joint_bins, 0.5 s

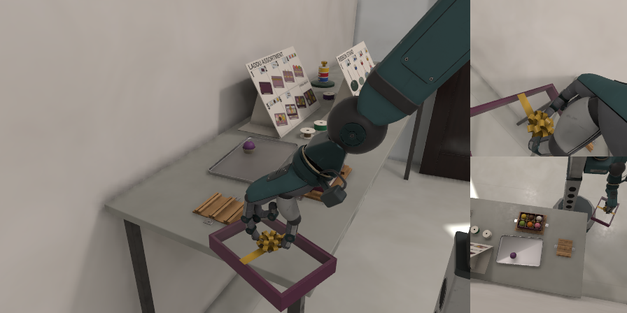R joints 86 6 139 -2 0, 103 -418 164, 0 0 -100, 7 -100 0, 23, tips 15 19 124, 14 71 125, 6 45 63. Torso joints 643. Base. Camera 546 -228 548, -78 -44 -44, -48 88 -3

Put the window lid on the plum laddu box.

128 128 128 128 128 22 128 128 128 128 128 128 128 128 128 128 201 117 62
